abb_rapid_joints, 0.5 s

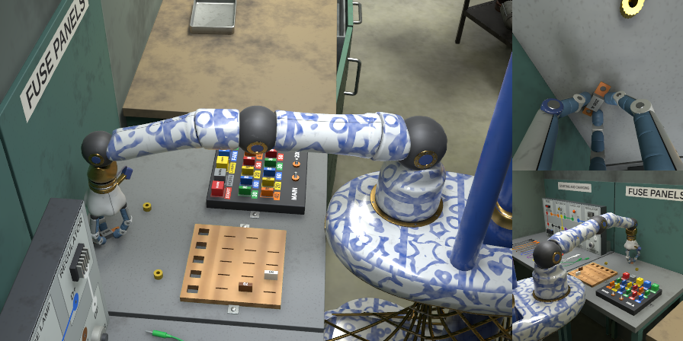R joints -17 76 -15 32 15 70 -127, 715 149 17, 6 2 -100, -72 70 -3, 24, tips 0 -20 148, 17 10 147, -17 10 148. Torso joints 517. Base. Camera 181 1155 1212, 14 -72 -68, -98 -20 1
MoveAbsJ [-16.5,75.8,-14.5,31.8,15.3,69.6,-127.4], vmax, fine, tool0;
g_MoveTo 23.6;
Set_thumb [0.0,-20.0,147.9];
Set_index [16.7,9.8,147.3];
Set_middle [-17.3,10.2,148.0];
Set_torso [517.1];
Set_base [0.0,0.0,0.0];

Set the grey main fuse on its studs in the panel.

MoveAbsJ [-16.5,75.3,-14.5,32.0,15.3,69.8,-127.5], vmax, fine, tool0;
g_MoveTo 3.1;
Set_thumb [0.0,-12.7,144.0];
Set_index [11.3,5.1,144.3];
Set_middle [-9.8,4.4,143.1];
